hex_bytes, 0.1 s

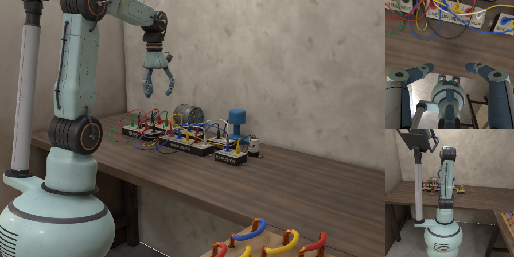R -137 302 1608, 0 100 0, 47 0 -88, 70, tips 0 -43 146, 37 21 146, -37 21 145. Base. Camera 560, 0 26 96, 100 1 0

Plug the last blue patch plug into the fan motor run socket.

done
